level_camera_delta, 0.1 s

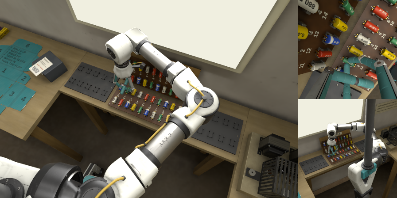R -123 844 504, 0 100 0, -40 0 -92, 34, tips 0 53 154, 9 3 200, -8 3 200. Base. Camera 873, -2 88 47, 100 2 0

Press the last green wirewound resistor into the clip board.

R500511500500500500485t500500500i494500500m504501500 B500500500
